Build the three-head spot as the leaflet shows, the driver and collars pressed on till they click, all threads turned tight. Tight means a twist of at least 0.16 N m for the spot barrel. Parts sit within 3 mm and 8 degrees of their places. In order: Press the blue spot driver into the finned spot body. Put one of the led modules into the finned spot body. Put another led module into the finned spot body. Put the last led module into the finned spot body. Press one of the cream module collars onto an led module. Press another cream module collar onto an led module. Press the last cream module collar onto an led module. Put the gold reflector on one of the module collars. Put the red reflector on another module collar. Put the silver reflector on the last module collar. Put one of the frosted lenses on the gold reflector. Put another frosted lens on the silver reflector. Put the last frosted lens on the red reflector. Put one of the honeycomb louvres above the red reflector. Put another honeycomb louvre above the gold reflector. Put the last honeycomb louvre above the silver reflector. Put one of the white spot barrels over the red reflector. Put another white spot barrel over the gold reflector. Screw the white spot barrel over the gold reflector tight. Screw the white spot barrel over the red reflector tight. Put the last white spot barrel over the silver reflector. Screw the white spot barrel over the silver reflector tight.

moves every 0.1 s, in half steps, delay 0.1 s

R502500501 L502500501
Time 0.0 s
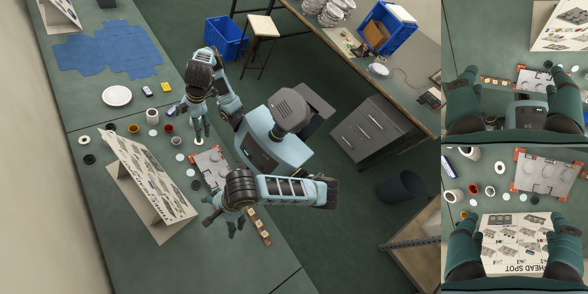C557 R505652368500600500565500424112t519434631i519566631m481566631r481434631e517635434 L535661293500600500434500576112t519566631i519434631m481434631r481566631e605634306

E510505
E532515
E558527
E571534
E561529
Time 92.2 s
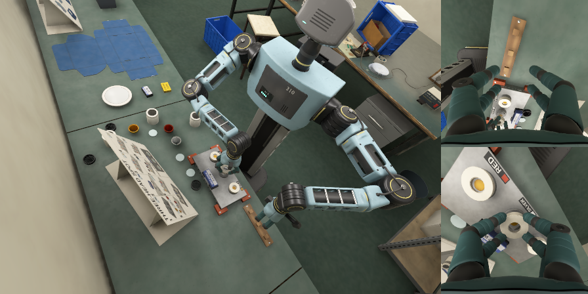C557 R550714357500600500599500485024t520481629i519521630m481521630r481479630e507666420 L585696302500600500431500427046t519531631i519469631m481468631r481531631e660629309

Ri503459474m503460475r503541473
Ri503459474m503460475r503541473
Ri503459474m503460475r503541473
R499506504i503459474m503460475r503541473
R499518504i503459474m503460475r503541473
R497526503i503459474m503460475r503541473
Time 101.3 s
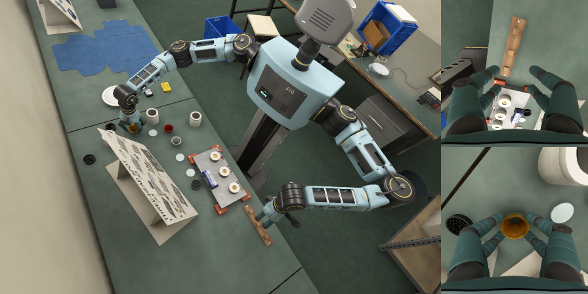C557 R438725406500600500599500485032t518476632i519525632m481524632r481476632e488653462 L585696303500600500431500427046t519531631i519469631m481468631r481531631e660629309

Rt500505498i500492497m500490497r500508497
Rt500509497i500486495m500484494r500514495
R506484500499498501500t500510497i500485495m500484494r500515495
R513460496499496501500
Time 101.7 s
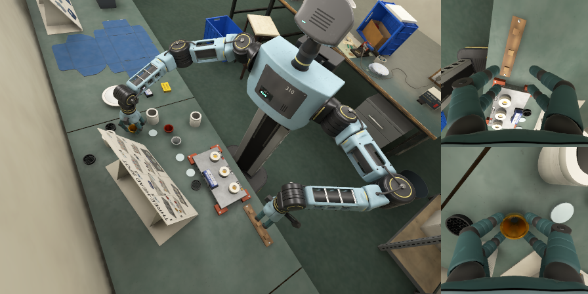C557 R438725406500600500599500485030t519477631i519523631m481523631r481477631e488653462 L585696303500600500431500428046t519531631i519469631m481468631r481531631e660629309

R533440485500488500500i500488496
R566436467500478500500
R594446451500468500500
R611458440500460500500
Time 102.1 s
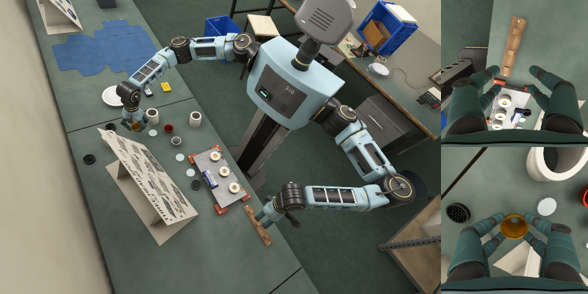C557 R443718404500600500600500491029t519477631i519522630m481522631r481478631e487650465 L585696303500600500431500427046t519531631i519469631m481468631r481531631e660629309

R617470437501458499500
R621476435501456499500
R621482435500456497500
R624486435499454499500e498506463
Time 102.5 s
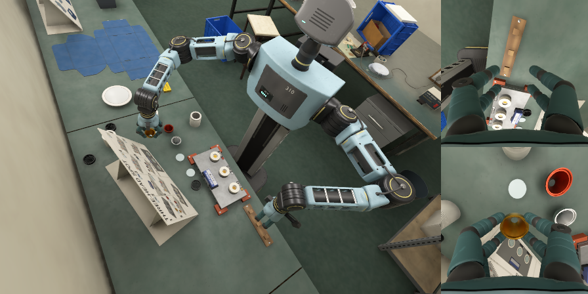C557 R463712392499600500599501517029t519477631i519522630m481522631r481478631e487650465 L585696302500600500431500428046t519531631i519469631m481468631r481531631e660629309

R623488434499454499500
R623488434499456499500
R621488435500456497500
R621490435500456497500
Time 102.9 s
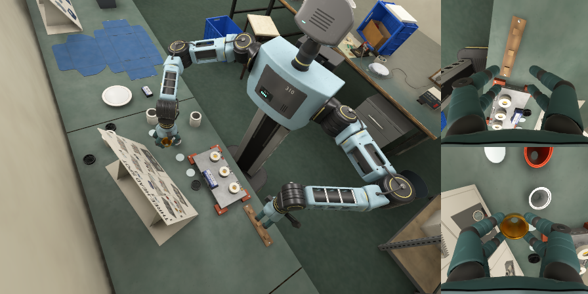C557 R484710381499600499591501542029t519477631i519522630m481522631r481478631e487651459 L585696302500600500431500428046t519531631i519469631m481468631r481531631e660629309

R621490435500456500500
R621490435500456500500
R621490435500456500500
R623492437499456499500
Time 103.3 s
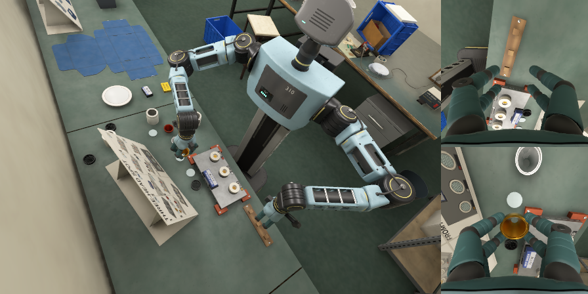C557 R504708369499600500577500563029t519477631i519522630m481522631r481478631e489654446 L585696302500600500431500428046t519531631i519469631m481468631r481531631e660629309

R621492435499456499500
R621494435499456499500
R620494437499456499500
R621494438499456499500
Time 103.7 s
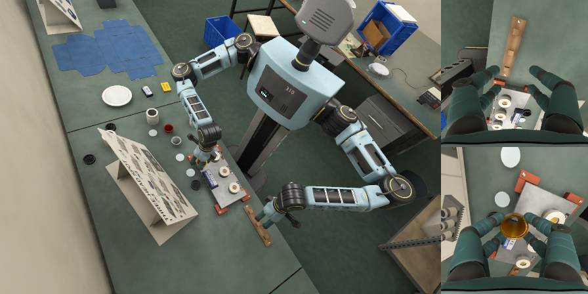C557 R524707358500600500558500581029t519477631i519522630m481522631r481478631e494656431 L585696302500600500431500428046t519531631i519469631m481468631r481531631e660629309

R621494438499456499500
R621496438499456499500
R617498440499458499500
R610500441499460499500
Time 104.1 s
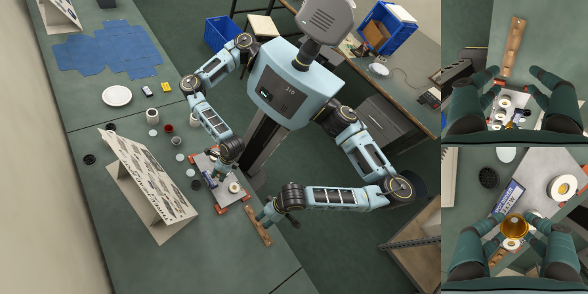C557 R542707348500600500539500592029t519477631i519522630m481522631r481478631e504656415 L585696302500600500431500428046t519531631i519469631m481468631r481531631e660629309

R594502451497466500500
R573506463497474500500
R546506478497482500500
R521504490
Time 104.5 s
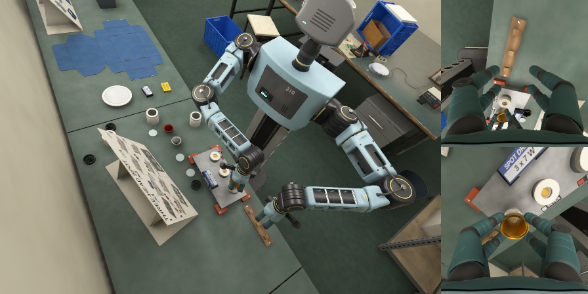C557 R558707339500600500519500598029t519477631i519522630m481522631r481478631e516654403 L585696302500600500431500428046t519531631i519469631m481468631r481531631e660629309

hold
hold
hold
hold
hold
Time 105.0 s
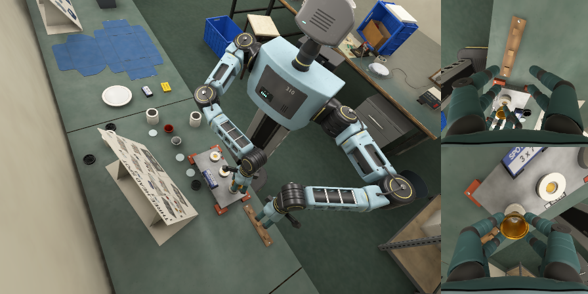C557 R561708337500600500515500599029t519477631i519522630m481522631r481478631e519654401 L585696302500600500431500428046t519531631i519469631m481468631r481531631e660629309

hold
R499500504
hold
Ri501488496m501486495r501514495
Ri501488496m501486495r501514495
Ri501488496m501486495r501513495
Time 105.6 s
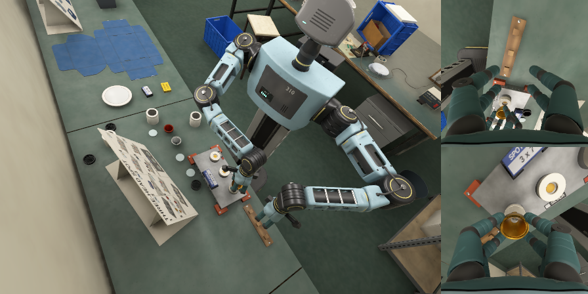C557 R561708337500600500515500599029t519477631i519522630m481522631r481478631e518654402 L585696302500600500431500427046t519531631i519469631m481468631r481531631e660629309

Rt499509497i501488497m501485496r501513496
R500500503i501488497m501485496r501513496
R500510506i501488496m501485496r501513496
R500524506501500501500i501487496m501485495r501513496
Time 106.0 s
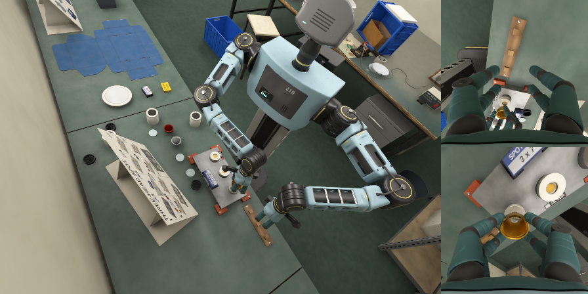C557 R561708337500600500515500599029t519478630i519523631m481523631r481478631e518654402 L585696302500600500431500427046t519531631i519469631m481468631r481531631e660629309

R499528504i501487496m501485495r501513496
R500526503i501487496m501485495r501513496
Ri501487496m501485495r501513496
Ri502487496m501485495r501513496
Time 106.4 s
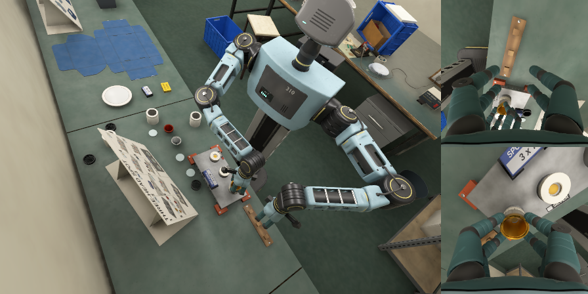C557 R561712338500600500515500599029t519478630i519523631m481523631r481478631e519656402 L585696302500600500431500428046t519531631i519469631m481468631r481531631e660629309

R500500503i502487496m502485495r502513496
Ri502487496m502485495r502513496
Ri502487496m502485495r502513496
Ri502487496m502485495r502513496
Rt500504499i501494498m501492498r501506498
Rt500501500i500501500m500501500r500501500
Rt500498500i500502500m500502500r500498500
Rt500496500i500504500m500504500r500496500
Rt500492500i500507500m500507500r500492500
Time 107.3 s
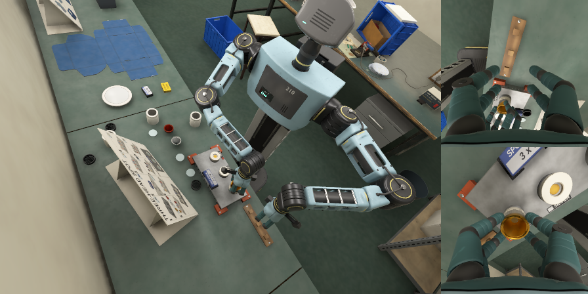C557 R561713338500600500515500599033t519476631i519525631m481525631r481476631e519656402 L585696302500600500431500428046t519531631i519469631m481468631r481531631e660629309

Rt500492500i500507500m500507500r500492500
Rt500495500i500505500m500505500r500494500
Ri500502500m500502500r500497500
R497486506
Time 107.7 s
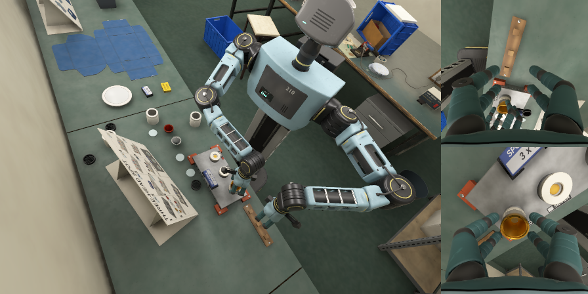C557 R561713338500600500515500599047t519468630i519531631m481531631r481469631e519656402 L585696302500600500431500428046t519531631i519469631m481468631r481531631e660629309

R493460510
R473446526500502500500
R443452553500506500500
R415472579500508500500
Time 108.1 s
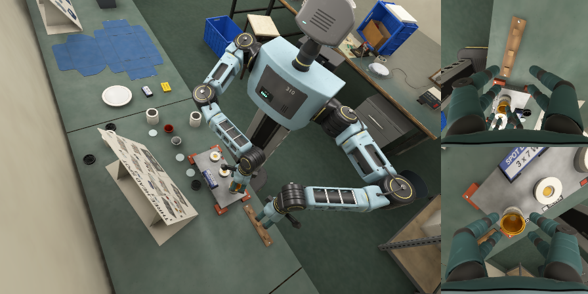C557 R559707340500600500515500599047t519468630i519531631m481531631r481469631e517654403 L585696302500600500431500428046t519531631i519469631m481468631r481531631e660629309

R398490593500510500500
R394502597500510500500
R394508597503510500500
R395512599503510500500
